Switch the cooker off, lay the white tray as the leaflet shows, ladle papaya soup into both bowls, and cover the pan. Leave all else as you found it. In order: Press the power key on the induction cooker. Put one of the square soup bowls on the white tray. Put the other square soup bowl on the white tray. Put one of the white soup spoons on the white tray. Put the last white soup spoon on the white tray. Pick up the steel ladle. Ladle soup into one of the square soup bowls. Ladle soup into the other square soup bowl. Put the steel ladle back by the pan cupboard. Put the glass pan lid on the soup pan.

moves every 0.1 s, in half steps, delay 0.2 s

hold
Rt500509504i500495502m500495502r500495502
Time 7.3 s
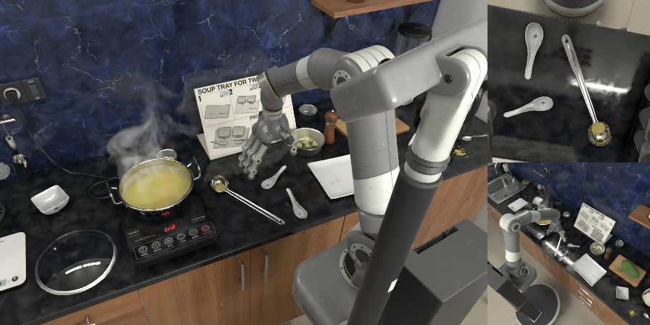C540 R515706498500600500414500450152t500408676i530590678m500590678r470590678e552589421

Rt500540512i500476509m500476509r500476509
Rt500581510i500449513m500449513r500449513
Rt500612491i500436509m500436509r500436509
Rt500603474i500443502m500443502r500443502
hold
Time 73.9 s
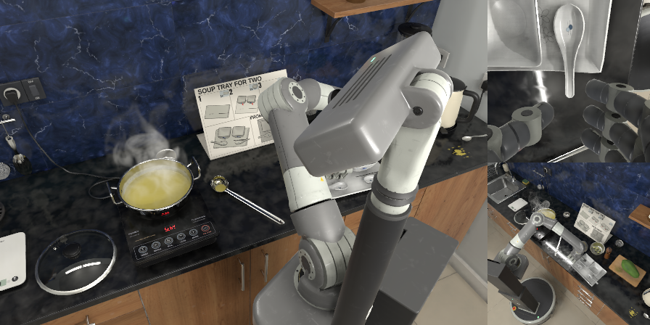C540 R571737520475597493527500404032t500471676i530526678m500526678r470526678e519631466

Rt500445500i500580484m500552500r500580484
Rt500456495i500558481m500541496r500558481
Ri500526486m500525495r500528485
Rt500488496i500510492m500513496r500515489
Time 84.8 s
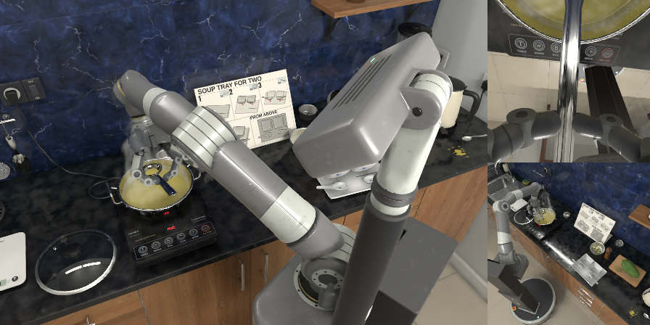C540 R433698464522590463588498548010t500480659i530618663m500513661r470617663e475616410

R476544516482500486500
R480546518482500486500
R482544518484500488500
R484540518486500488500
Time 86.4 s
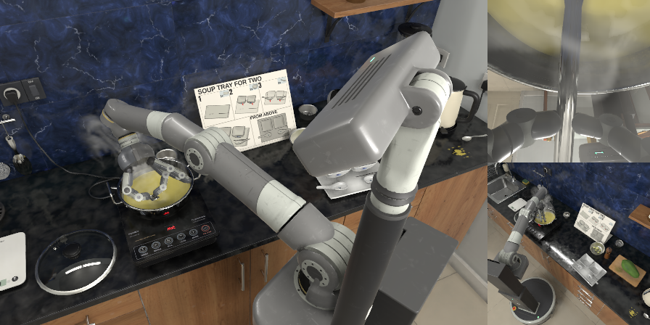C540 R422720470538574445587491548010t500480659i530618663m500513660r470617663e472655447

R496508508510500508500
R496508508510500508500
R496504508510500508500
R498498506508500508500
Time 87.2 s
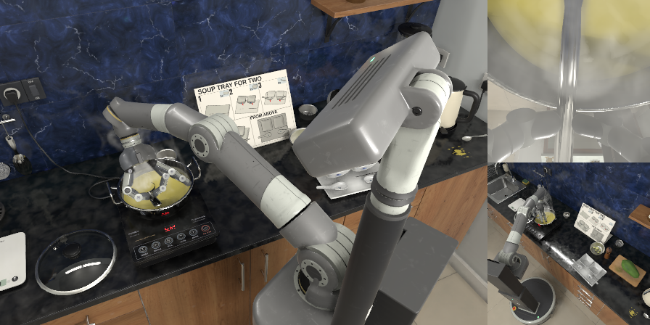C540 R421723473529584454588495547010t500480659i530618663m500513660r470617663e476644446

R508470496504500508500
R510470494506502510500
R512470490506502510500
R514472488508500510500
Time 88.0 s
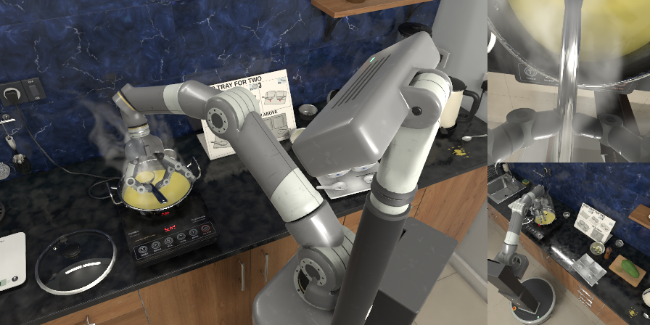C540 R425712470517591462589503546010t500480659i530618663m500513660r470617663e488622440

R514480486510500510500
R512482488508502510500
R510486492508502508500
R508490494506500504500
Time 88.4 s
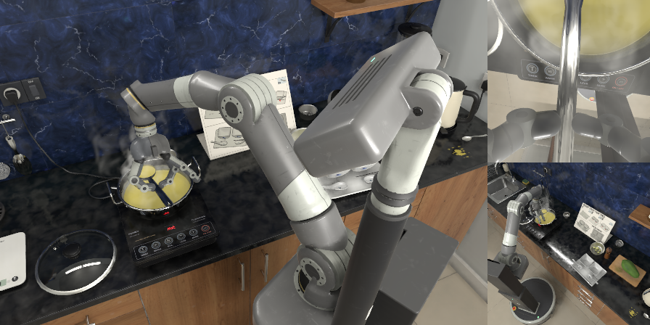C540 R429707467509595469588507547010t500480659i530618663m500513660r470617663e497610434

R504494496
hold
R500498502
hold
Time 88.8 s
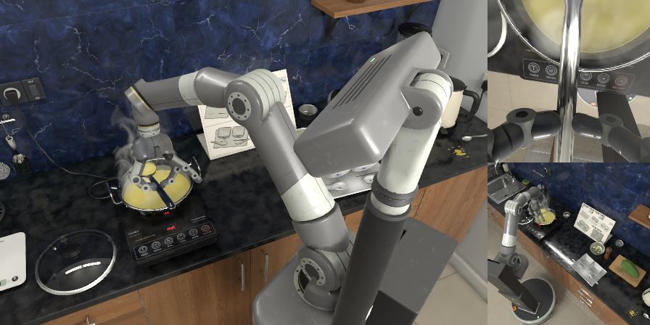C540 R430706466506596471588508546010t500480659i530618663m500513660r470617663e500606430

hold
hold
R500500500502500502500
hold
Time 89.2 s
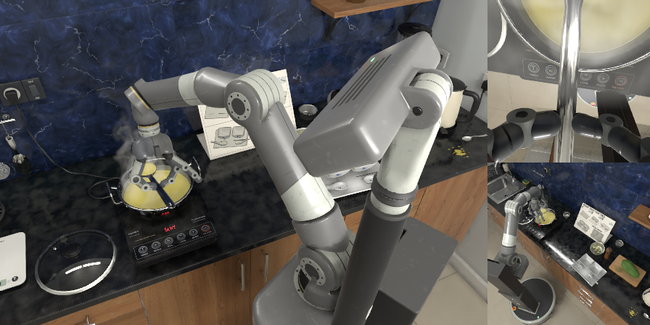C540 R430706466506596471588508546010t500480659i530618663m500513660r470617663e500606431

R502498500
R504496500
R510496502
R516494502
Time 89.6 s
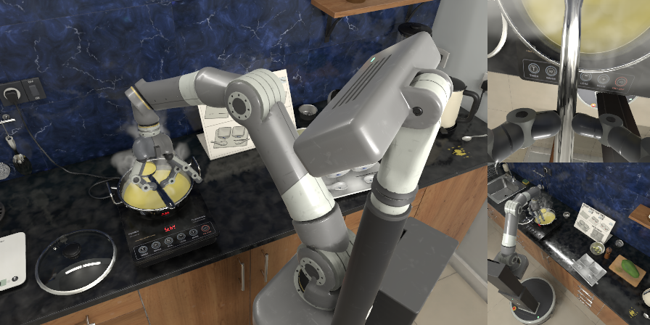C540 R430706466505596472588509546010t500480659i530618663m500513660r470617663e501605430

R522490502
R526488504
R530488504
R534486504
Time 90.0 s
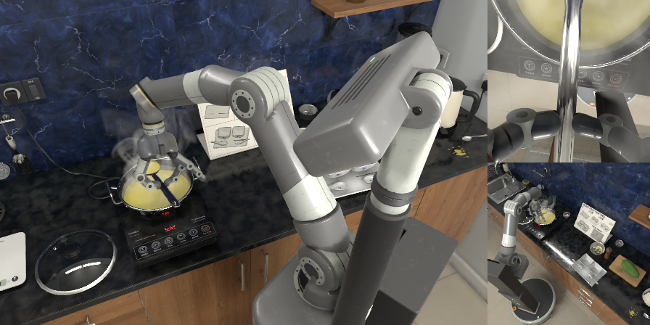C540 R434704467505596472588509546010t500480659i530618663m500513660r470617663e503604429

R538486506
R542488506500498500500
R546488510500496500500e528488498
R556490516500494500500
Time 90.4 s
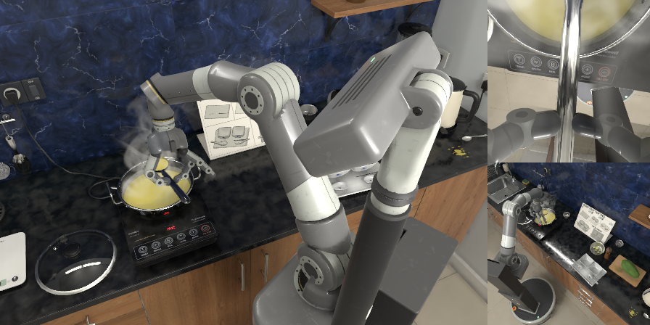C540 R440702468505596472588509546010t500480659i530618663m500513660r470617663e507601427

R566492521500492500500
R574494525500490500500
R582496529502488498500
R590498533502486498500
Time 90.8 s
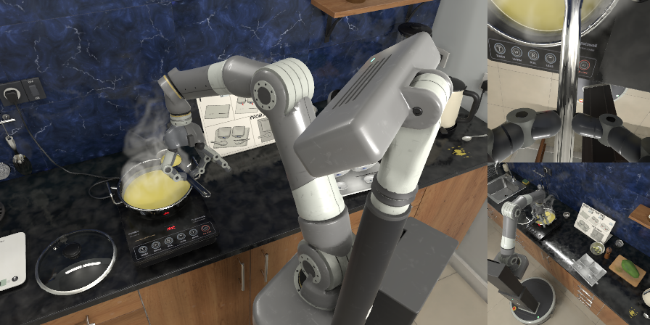C540 R455700472506596472585509551010t500480659i530618663m500513660r470617663e514597426

R596498535500486500500
R598500537500486500500
R596502539500486498500
R596502537500486498500
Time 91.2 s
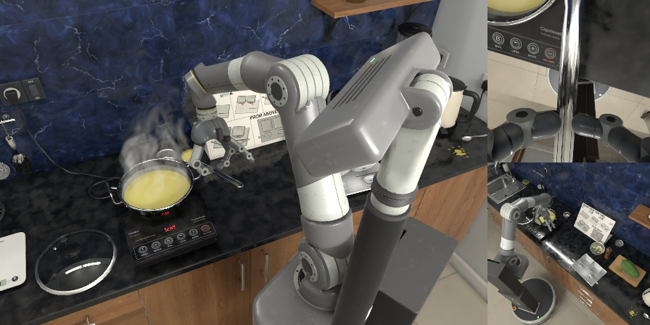C540 R475700479509596473580509560010t500480659i530618663m500513660r470617663e521595425

R596506537500486500500
R598508537502488500500
R596508537502488500500
R596510537502488498500
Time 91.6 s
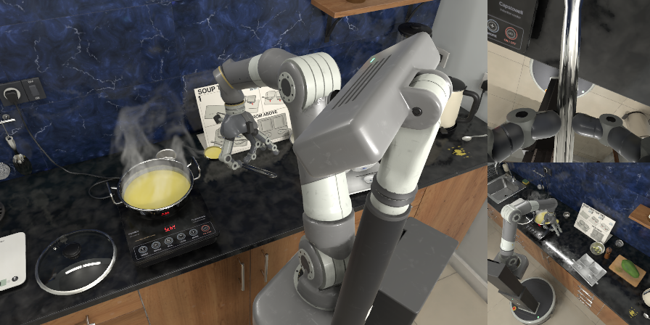C540 R493701486512596473574509567010t500480659i530618663m500513660r470617663e527594425

R598512537502490498500
R596514537500490500500e528506520
R596514539500490500500
R598514539502490500500
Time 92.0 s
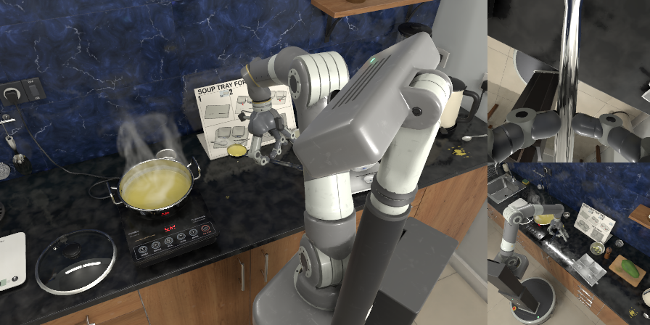C540 R518704496515596475567509574010t500480659i530618663m500513660r470617663e532594427

R596512537502490500500
R596512537502490500500
R596514539502490500500
R594514539502490500500
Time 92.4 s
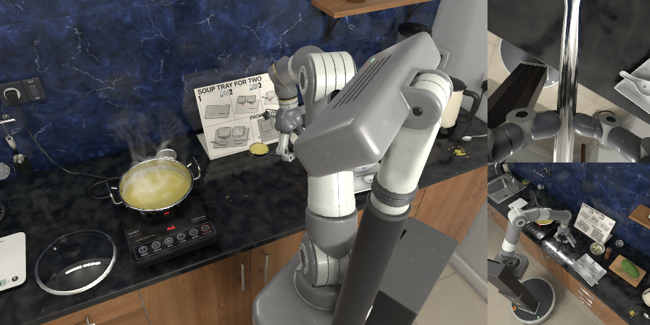C540 R539707504517596476561509579010t500480659i530618663m500513660r470617663e537596432

R596514537502490498500
R594514537502490500500
R594514537502490500500
R596514539502488500500e538524532
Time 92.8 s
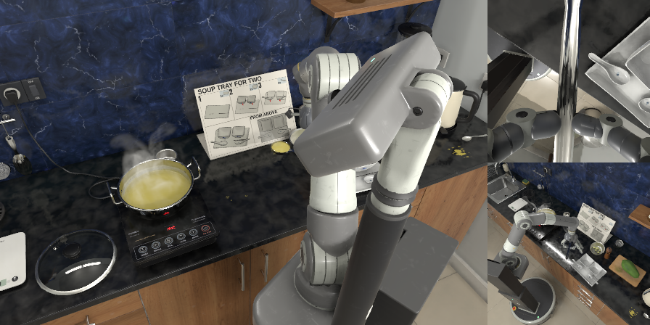C540 R560711513519596478554509583010t500480659i530618663m500513660r470617663e543600439

R594512539502488500500e542528532
R594512539502490500500e540530532
R594514537502490500500
R594514539502490500500
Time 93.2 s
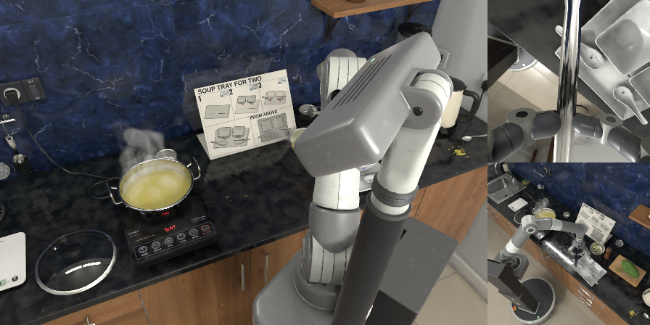C540 R581714522520596479547509588010t500480659i530618663m500513660r470617663e550605447

R594514539502490500500
R592514539502490500500
R588516537502490500500
R584518535502490500500
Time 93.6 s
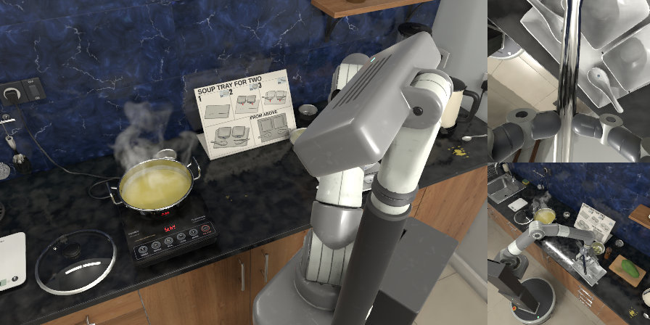C540 R602717530522596480540509591010t500480659i530618663m500513660r470617663e559614455

R580520531502490498500
R576522529502492498500
R570524527502492500500
R566528525502492500500
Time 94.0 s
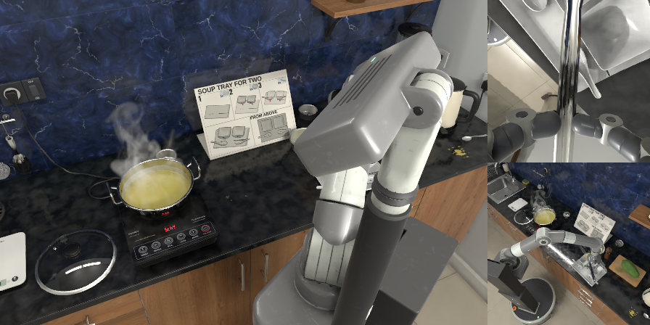C540 R618721537523596482534510593009t500480659i530618663m500513660r470617663e568625462

R564530523502494500500
R562530522502494500500
R560530522502494500500
R554526520502494498500
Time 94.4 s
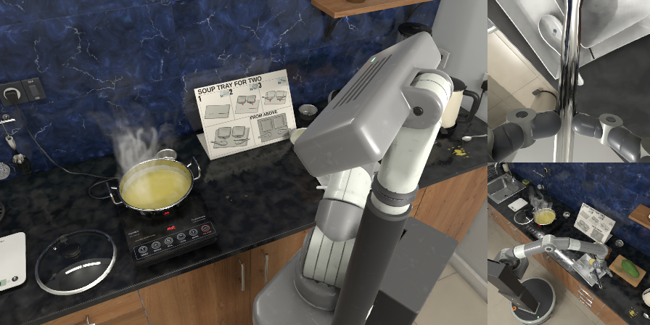C540 R635728543524596483529509595009t500480659i530618663m500513660r470617663e576639467

R542514516502494492500
R522496514500496482500
R502478512498496474500
R484466508496498470500
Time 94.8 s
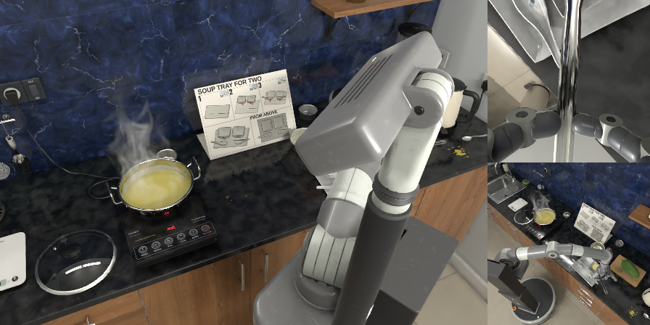C540 R646733547529594485525508596009t500480659i530618663m500513660r470617663e582653470

R476458506496498466500m500496498r500501500
R470456504496498464500e434456505
R466460504496498464500e434468509
R464462506496498464500r500502498e430480511
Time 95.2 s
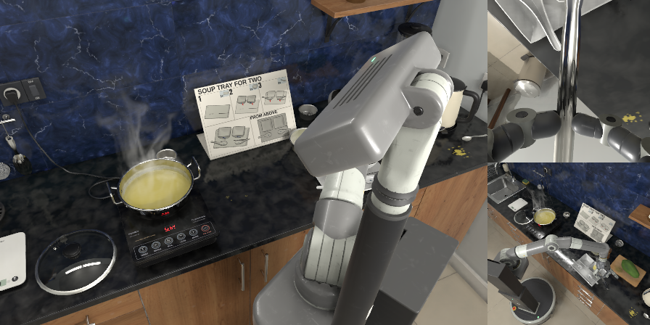C540 R644725549551585483525505597009t500480658i530618663m500513660r470618663e572647472

R464466506494498464500e430494511
R460466506494500464500e432506515
R458470506492500464500e434516515
R456472510492500464500
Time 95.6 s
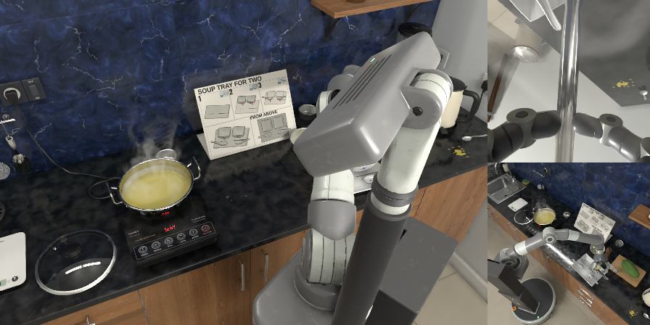C540 R637717550572567481525501597010t500480658i530618663m500513660r470617664e557642474

R456478510490500464500
R454480512490500464500
R454482512490500464500
R454486512490500466500
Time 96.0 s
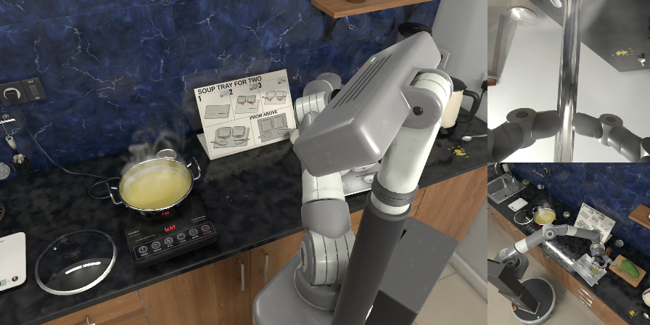C540 R628711552587545478524500597009t500480658i530618663m500513660r470616664e543647477

R458490510492502468500t500504498m500495498
R464492508492502474500
R474496506494500480500
R484498502496500486500
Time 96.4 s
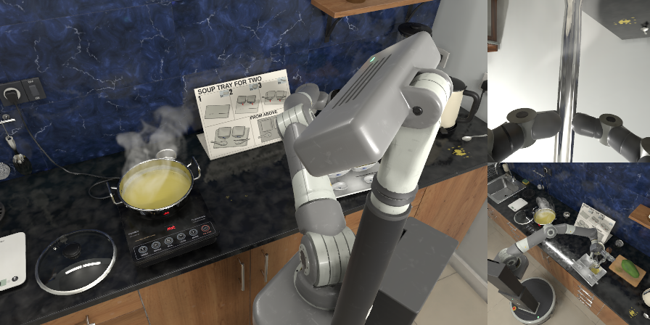C540 R618708555595521476524499597009t500481658i530618663m500513660r470616664e532659480

R492500500
hold
R498500500500500498500
hold
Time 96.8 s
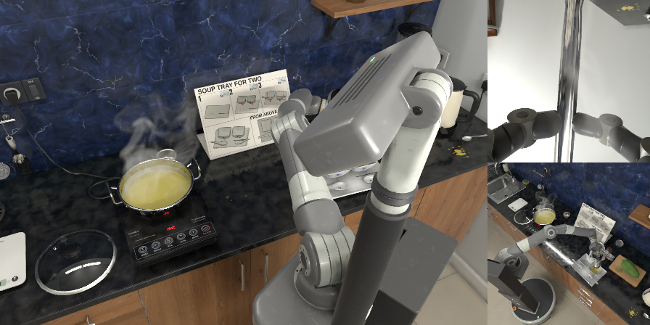C540 R615707556596513476525500597009t500481658i530618663m500513661r470616664e529666481

hold
hold
R512498496500500508500
R524498494504500518500
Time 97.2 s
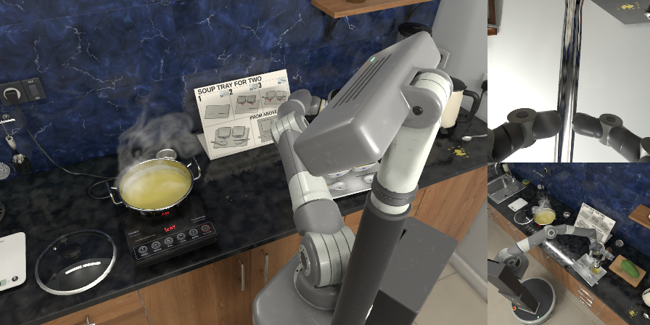C540 R615707556596512476524499597009t500481658i530618663m500513661r470616664e529667481

R544500488508500532500
R560506482512500544500
R570512481516500554500
R572522481516500560500
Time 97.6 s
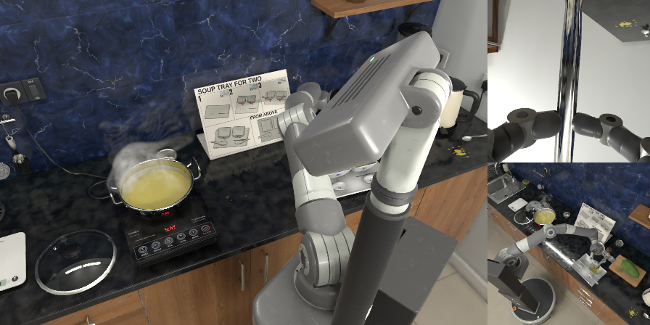C540 R622708554593529476525501597009t500481658i530618663m500513661r470616664e533659480

R568530481517500564500
R560536482517500564500
R536532480516502560500
R504528476514504554500
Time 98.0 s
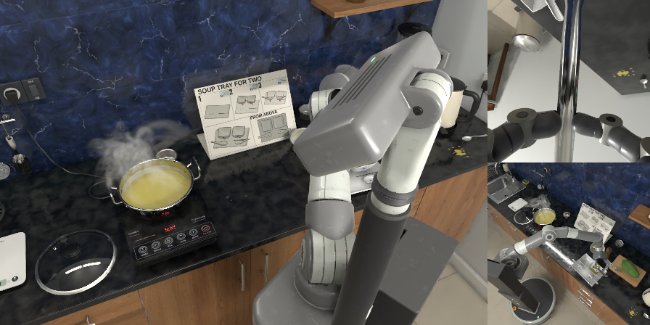C540 R636715550570568481525501597009t500481658i530618663m500513661r470616664e552642474

R460514468510508548500
R422502459506512540500e524446462
R396492453502514532500
R382488449500514524500
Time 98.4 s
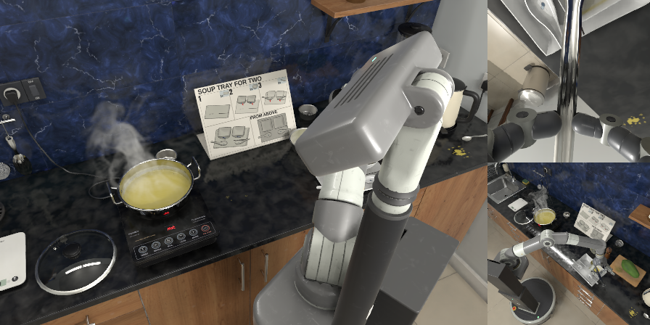C540 R633720544539591485529503596009t500481658i530618663m500513661r470616664e568634467

R374484447498516516500
R372480447498516510500m500494496
R372480447498514504500
R372480445498514502500
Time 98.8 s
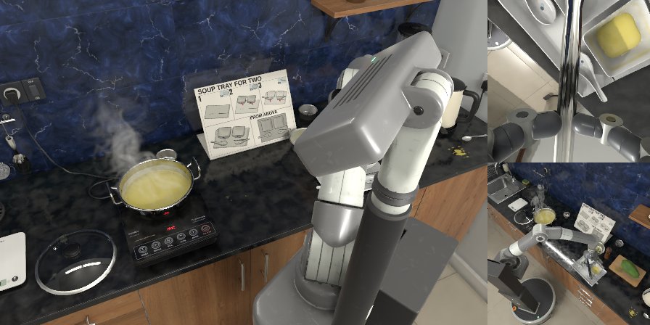C540 R607718533524596482538507592009t500481658i530618663m500513661r470616664e563619458

R370480445498516502500
R372478447498516502500
R372480447498514502500e460464456
R370480447498514502500e464468458
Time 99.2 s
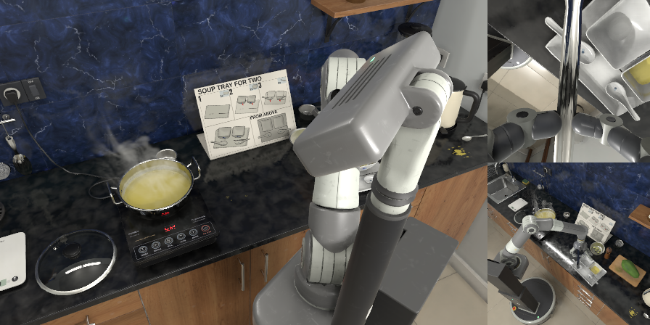C540 R580713521521596481548507588009t500481658i530618663m500513661r470616664e551606448

R370480447498516500500e462472460
R368478447498516500500
R370480447498514502500
R370480449498514502500
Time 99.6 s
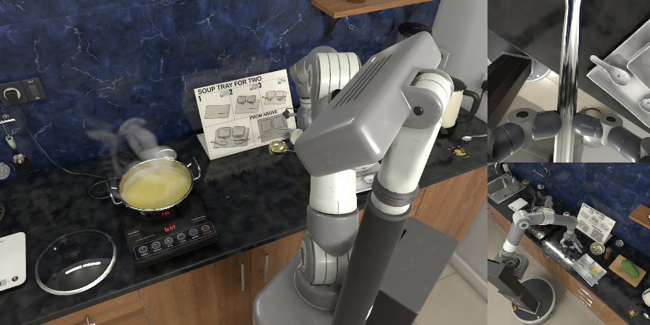C540 R552709509519596478557507582009t500481658i530618663m500513661r470616664e542599438

R370480449498514502500
R368480449498514502500
R368480449498514500500
R370480449498514500500
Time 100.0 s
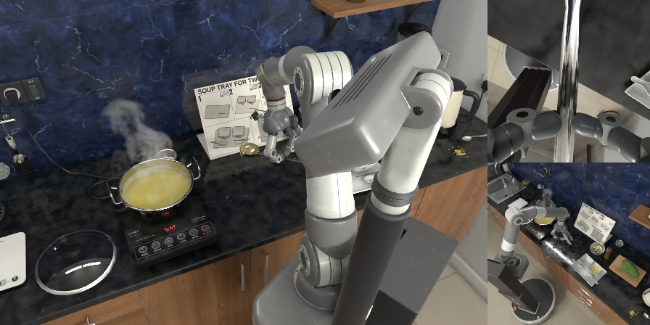C540 R523705498516596476565508575009t500481658i530618663m500513661r470616664e534594429

R370482451498514500500
R372484451498514498500
R370486449498514496500
R370486449498514496500e462512508
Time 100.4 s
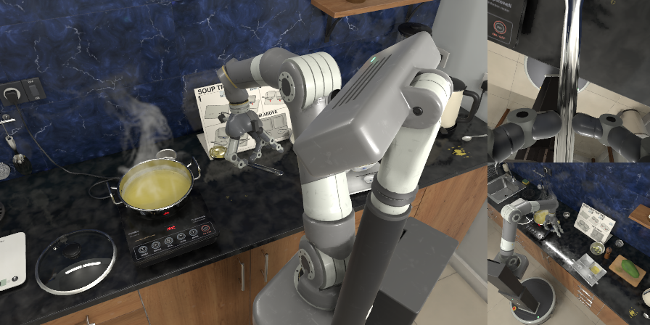C540 R494701487515595474573507567009t500481658i530618663m500513661r470616664e527593425

R372488449496516496500
R372490449496516494500
R372490451496514494500
R374492453496514494500
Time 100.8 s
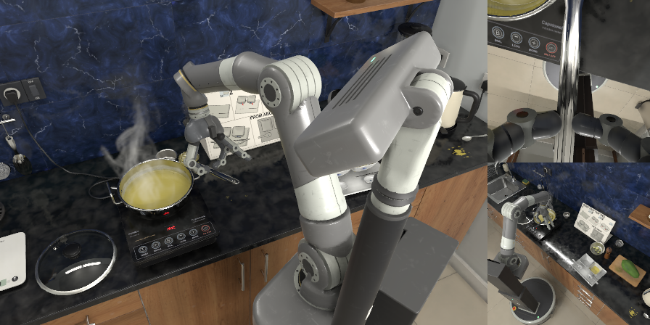C540 R466698475516594470581505558009t500481658i530618663m500513661r470616664e517596426

R386500459496512492500
R402508469494510490500
R422520483490508490500
R440530496486506488500
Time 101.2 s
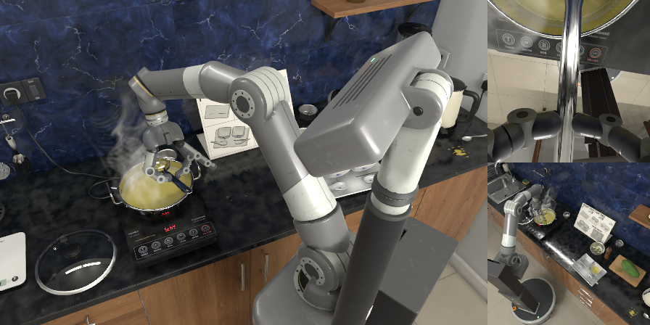C540 R440697465520592466587500550009t500481658i530618663m500513660r470616664e503604430

R458540508484502486500
R470546516482500486500
R476550522482500484500
R480550522482500484500
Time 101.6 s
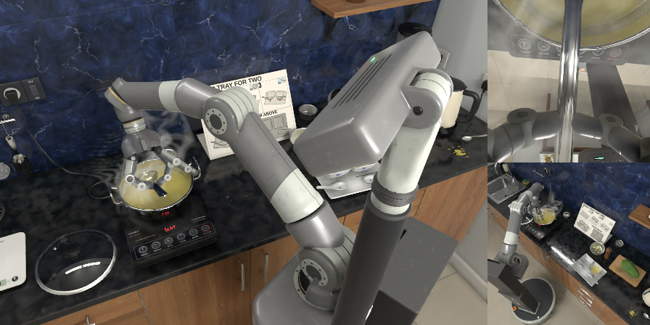C540 R428702464527586457588496547009t500481658i530618663m500513660r470616664e487620437

R482550518484500488500
R486544516488500490500
R490536512e482578520
R494532510e494544514
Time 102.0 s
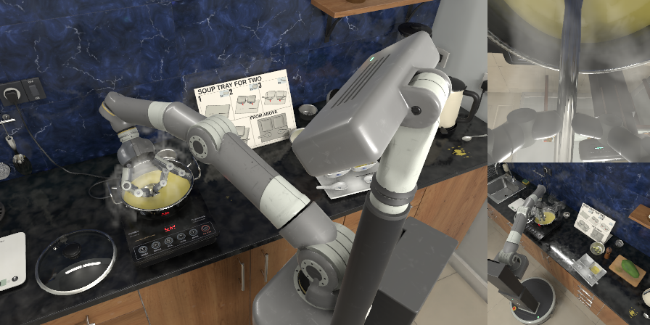C540 R423714468538575445587491548009t500481658i530618663m500513660r470616664e476644446

R500522508502500502500
R498516508506500506500
R496514508510500508500
R494510510510500508500
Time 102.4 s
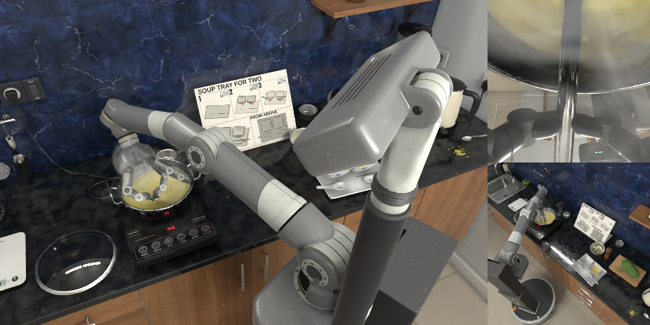C540 R422720470538574445587491548009t500481658i530618663m500513660r470616664e473655448

R494508510510500508500
R494508508512500508500
R498502506510502510500
R500492504508502510500
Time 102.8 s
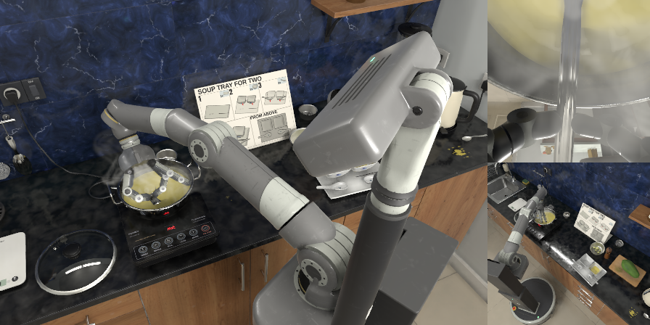C540 R421723472535579450587492548008t500481658i530618663m500513660r470616664e475651449

R504480504506500508500
R506472500506500508500
R508468496506502510500
R510466496506500510500
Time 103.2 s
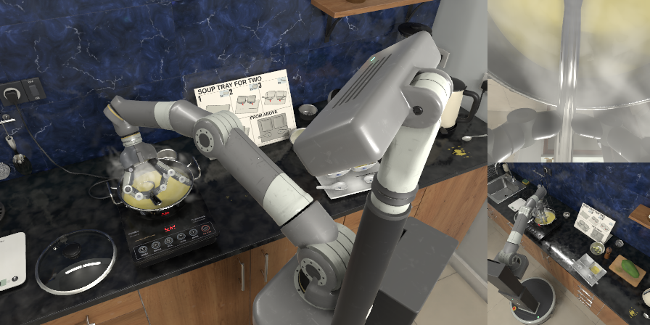C540 R421722473529584455588496547008t500481658i530618663m500513660r470616664e479643448

R512468494506500510500
R512470490508500510500
R516472486510502512500
R518472484510502512500
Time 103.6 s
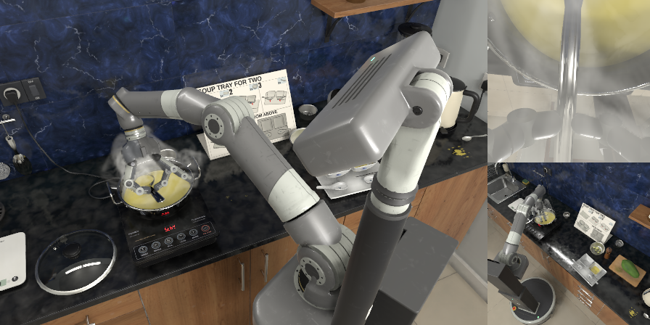C540 R423715472522588458588500547008t500481658i530618663m500513660r470616664e485631446

R520474484512500512500
R518476486512500514500
R518476484512500512500
R516478488510500510500
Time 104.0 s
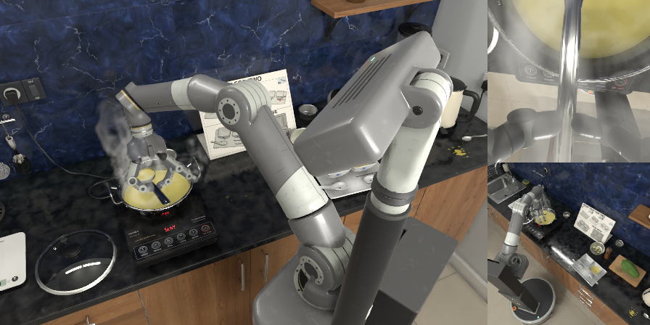C540 R427710469513593465588505546008t500481658i530618663m500513660r470616664e494617441

R510486490508500508500
R506492494504500506500
R504494498
R502496500502500500500
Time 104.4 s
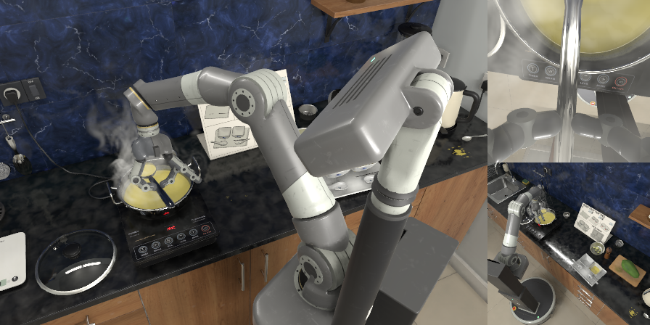C540 R430706466506595471588508547008t500481658i530618663m500513660r470616664e502608435

R500498500502500500500
hold
hold
hold
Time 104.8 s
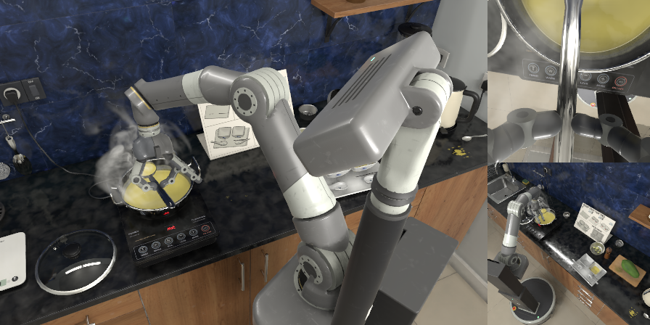C540 R430706466506596471588509547008t500481658i530618663m500513660r470616664e503606434

hold
hold
R502498500
R506496502
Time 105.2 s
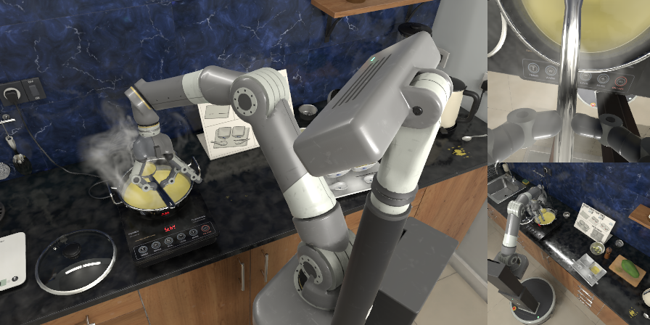C540 R430706466506596471588509547008t500481658i530618663m500513660r470616664e503606434

R514494502
R520492502
R526490504
R530488504
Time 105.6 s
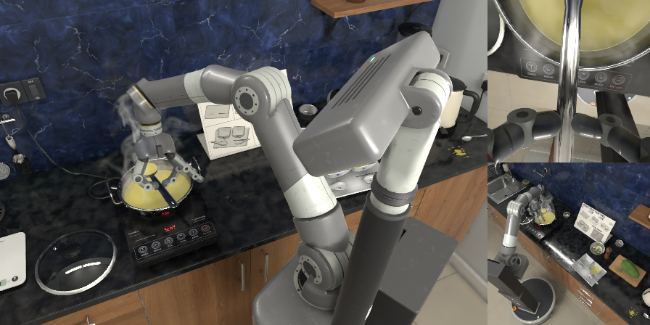C540 R432705466506596471588509547008t500481658i530618663m500513660r470616664e504606434

R532486504
R534486504
R538488506
R544488510500498500500
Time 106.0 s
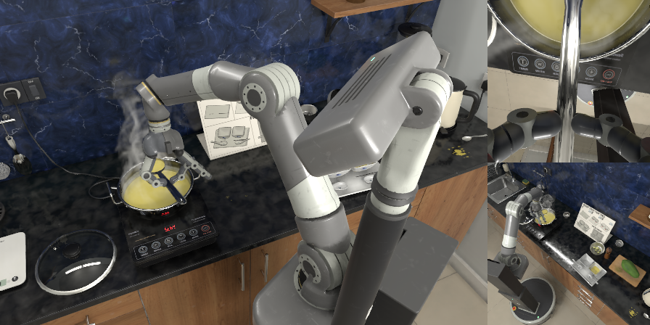C540 R438703467506596472588509547008t500481658i530618663m500513660r470616664e508602432

R554490514500494500500
R562490516502492500500
R572492523502492500500
R578494527500490500500
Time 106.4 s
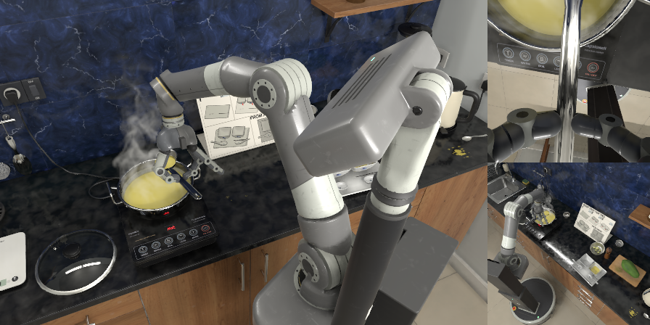C540 R449701470506596472587509549008t500481658i530618663m500513660r470616664e514599429

R586498531500488500500e536490498
R594500535500486498500
R598498537500484498500
R596500537500484500500
